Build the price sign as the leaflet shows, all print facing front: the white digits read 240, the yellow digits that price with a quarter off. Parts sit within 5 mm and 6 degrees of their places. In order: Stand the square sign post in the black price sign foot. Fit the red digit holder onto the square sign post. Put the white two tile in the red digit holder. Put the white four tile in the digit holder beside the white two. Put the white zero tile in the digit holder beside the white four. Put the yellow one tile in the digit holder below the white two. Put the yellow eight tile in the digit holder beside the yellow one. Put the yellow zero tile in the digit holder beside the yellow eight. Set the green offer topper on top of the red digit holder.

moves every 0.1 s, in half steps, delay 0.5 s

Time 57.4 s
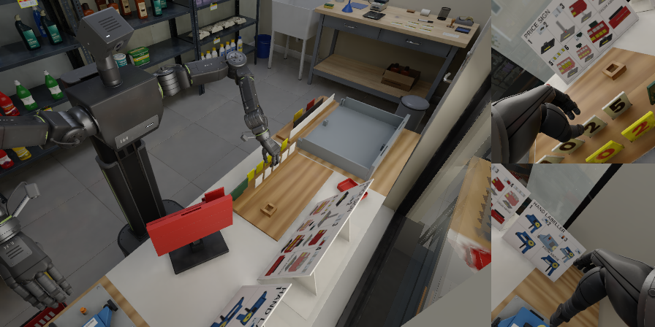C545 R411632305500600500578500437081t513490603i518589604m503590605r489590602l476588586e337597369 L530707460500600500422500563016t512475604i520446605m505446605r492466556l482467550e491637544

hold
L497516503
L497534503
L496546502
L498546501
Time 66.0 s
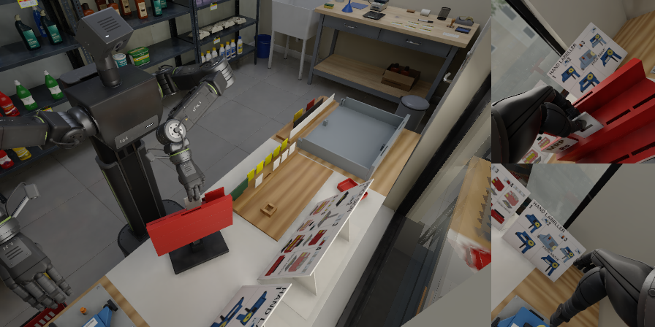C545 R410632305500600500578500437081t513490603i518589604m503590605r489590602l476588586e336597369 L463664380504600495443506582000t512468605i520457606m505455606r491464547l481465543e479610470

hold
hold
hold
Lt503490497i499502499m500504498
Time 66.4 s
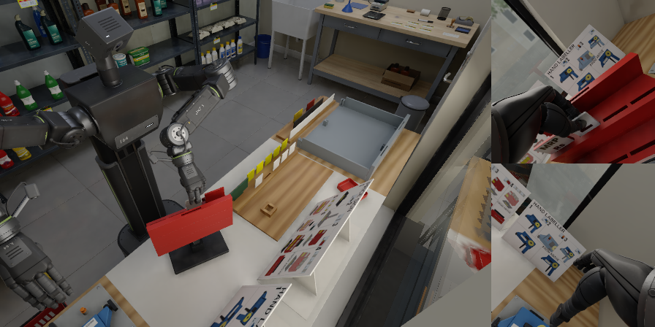C545 R411632305500600500578500437081t513490603i518589604m503590605r489590602l476588586e336597369 L463669380503600492445509583000t512468605i520457606m505455606r491464547l481465543e481613472

Lt501497500i500501500m500501500
Lt500501500i500499500m500499500
Lt500501500m500498500
Lt500501500i500497501m500498500
Lt500502500i500496501m500497500
Lt500505499i500493500m500495500r500501501l500500501
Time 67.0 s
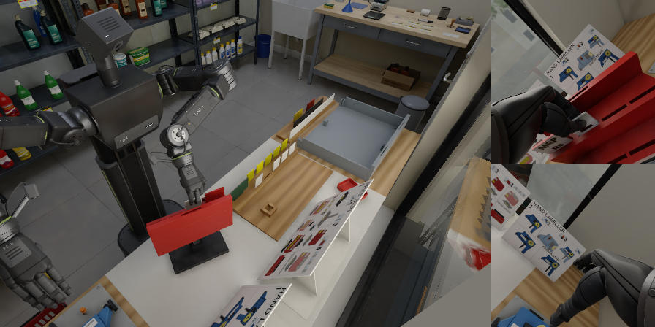C545 R410632305500600500578500437081t513490603i518589604m503590605r489590602l476588586e336597369 L463669380503600492445509583000t512468605i520457606m505455606r491464547l481465543e481613471

Lt501504499i500489500
Lt501501500r500500504l501502504
Lt501499500i500496499r500501504l501502505
L500496504i500501499r500501506
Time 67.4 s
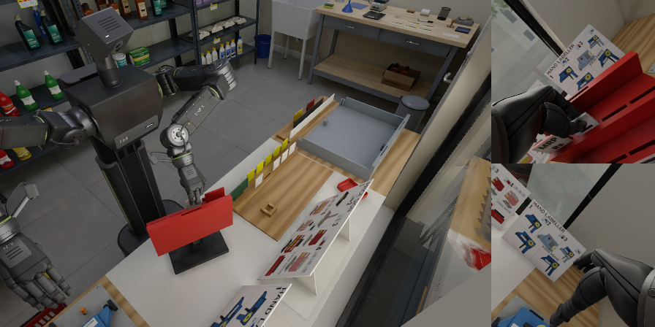C545 R410632305500600500578500437081t513490603i518589604m503590605r489590602l476588586e336597369 L463669380503600492445509583003t512471605i520457606m505454606r491464547l481465543e481613471

L499480503
L501462506r500500504l500500501
L509452520r500500502l500500501
L522458540500498500500l500500501e513476540
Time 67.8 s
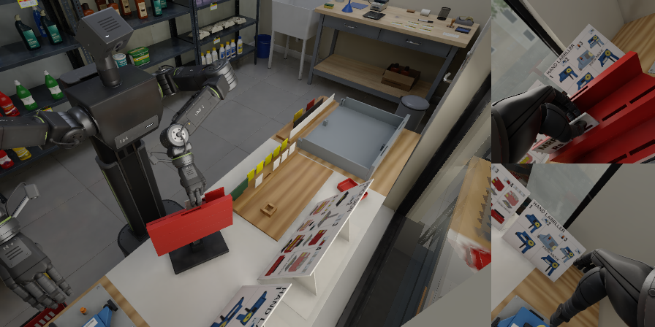C545 R410632305500600500578500437081t513490603i518589604m503590605r489590602l476588586e336597369 L463669380503600492445509583014t512475604i520447606m505449606r491465548l481465544e481613471

L538480571500496500500l501500501e528482564
L554502596500494500500e541492587
L564518614500494500500l501500501e548506603
L567524621502494499500l500500501e546512613
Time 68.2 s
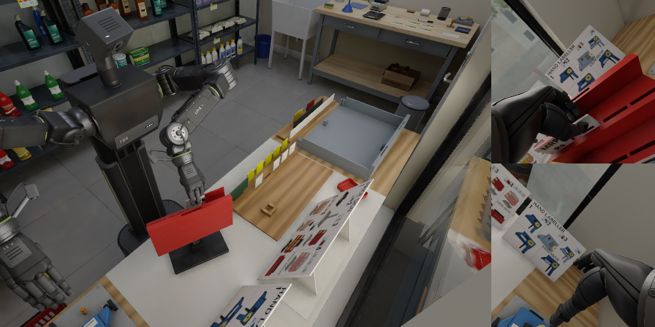C545 R410632305500600500578500437081t513490603i518589604m503590605r489590602l476588586e336597369 L463667380503600492445509583012t513473605i520448605m505449606r491466554l482467548e481612472

L568526623502494499500e541520617
L568528623503492501500e535524622
L570530622503492501500e527530626
L573532621503492501500e518536625
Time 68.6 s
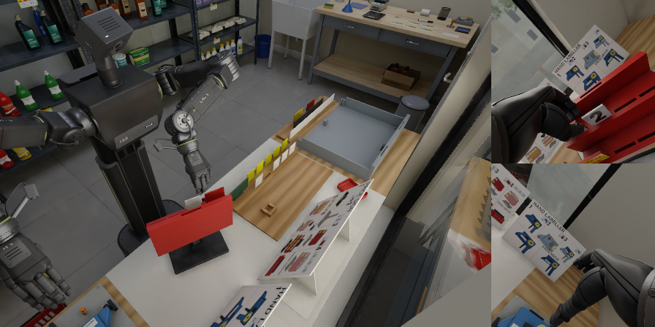C545 R410632305500600500578500437081t513490603i518589604m503590605r489590602l476588586e336597369 L468662389504600491444509582012t513473605i520448605m505449606r491466555l482467549e485609481

L576532617502492499500e510540627
L580534616502492499500e501544624
L583536612502492499500e493546621
L586538609502492499500e485550614
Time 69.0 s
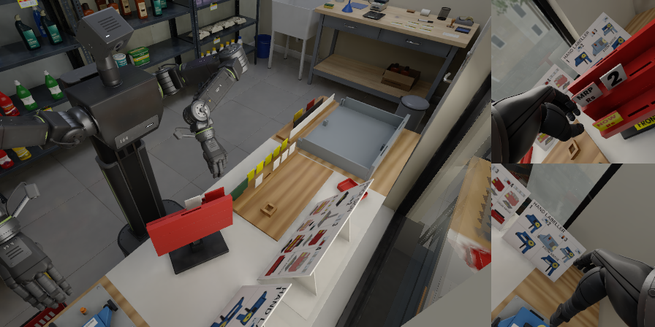C545 R410632305500600500578500438081t513490603i518589604m503590605r489590602l476588586e336597369 L479666409504600491441510580012t513473605i520448605m505449606r491466555l482467550e492611501

L589540603501492497500e479550606
L593544596501490497500
L598544592501490497500
L599544590499490498500
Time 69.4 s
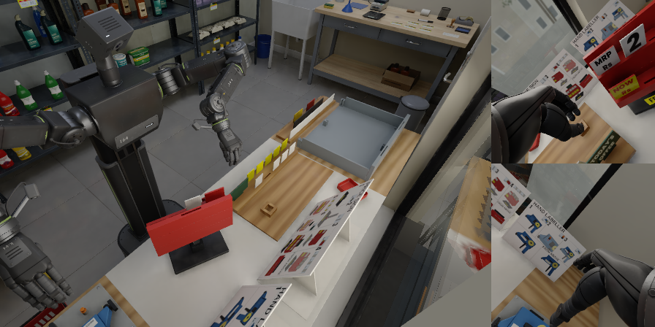C545 R410632305500600500578500438081t513490603i518589604m503590605r489590602l476588586e336597369 L491672428504600492437509577012t513473605i520448605m505449606r491466555l482467550e494618523

L599546590499490498500
L597544590499490498500
L596544593503490501500
L596542593506490504500
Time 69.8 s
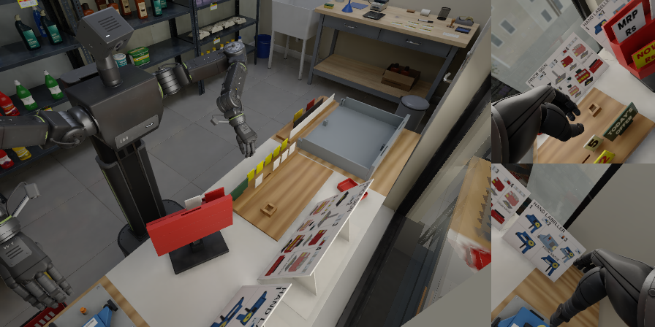C545 R410632305500600500578500437081t513490603i518589604m503590605r489590602l476588586e336597369 L506678445506600492434509575012t513473605i520448605m505449606r491466555l482467550e491626541

L596542593510490507500
L596542593510490509500
L597542595510492509500
L595540596510492509500
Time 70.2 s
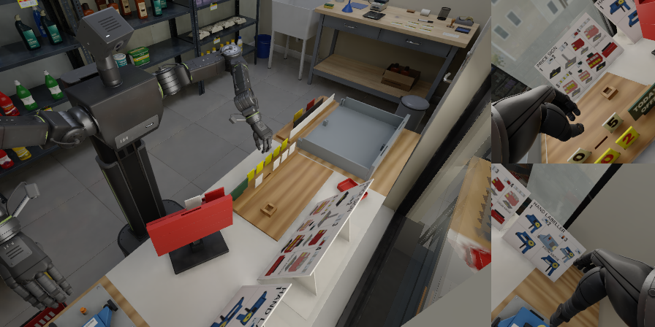C545 R411632305500600500578500437081t513490603i518589604m503590605r489590602l476588586e337597369 L522686460506599492430510571012t513473605i520448605m505449606r491466555l482467550e486634553

L592540595510492509500
L588538590509492509500
L575534576507492506500
L558528557506494504500
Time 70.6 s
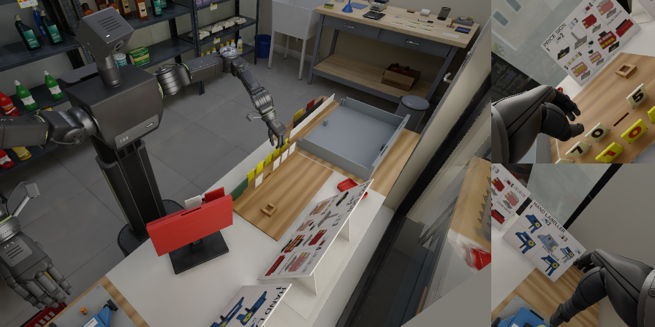C545 R411632305500600500578500437081t513490603i518589604m503590605r489590602l476588586e337597369 L538693475503600496426505567012t513473605i520448605m505449606r491466555l482467550e483637557

L536528537
L517526519e511500480
hold
L499508503
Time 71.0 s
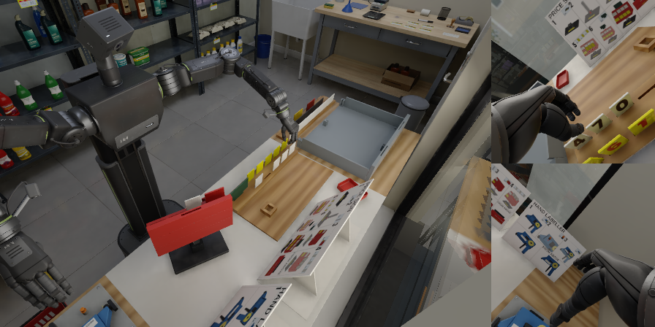C545 R411632305500600500578500437081t513490603i518589604m503590605r489590602l476588586e337597369 L553700491497600502423496564012t513473605i520448605m505449606r491466555l482467550e485638556

hold
hold
hold
hold
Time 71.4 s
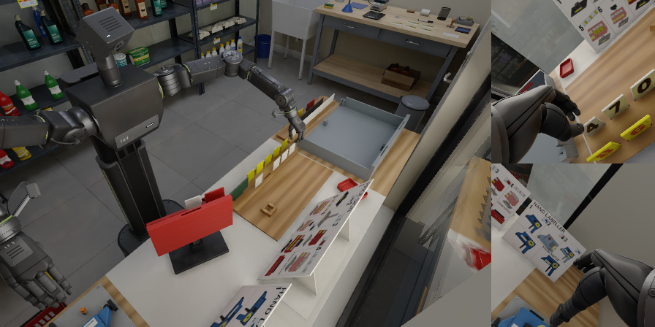C545 R411632305500600500578500437081t513490603i518589604m503590605r489590602l476588586e337597369 L561706499494600504422493562012t513473605i520448605m505449606r491466555l482467550e487639553

L497498499
L497498497
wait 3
L498514501t500501500i500499500m500498500
L497532499500502500500
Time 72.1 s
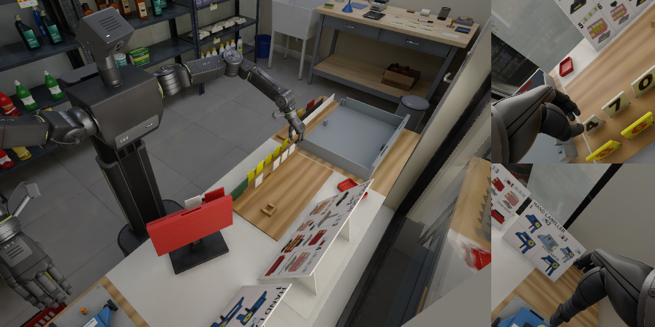C545 R411632305500600500578500437081t513490603i518589604m503590605r489590602l476588586e337597369 L561707499495600504422493562012t513473605i520448605m505449606r491466555l482467550e487639552

L498544501
L498544501t500501500
L498530501
L498514501500500500500
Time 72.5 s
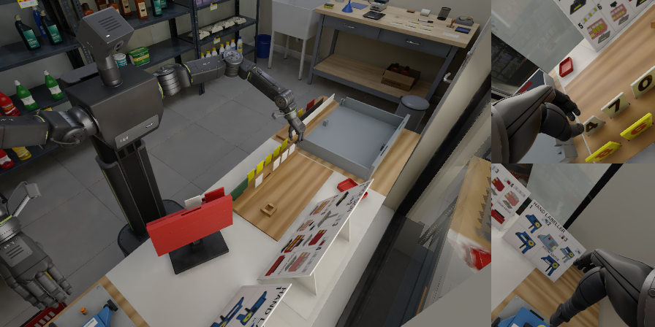C545 R411632305500600500578500437081t513490603i518589604m503590605r489590602l476588586e337597369 L561707499495600504422493562012t513473605i520448605m505449606r491466555l482467550e487639552

hold
hold
hold
Lt500495500i500504500m500506500
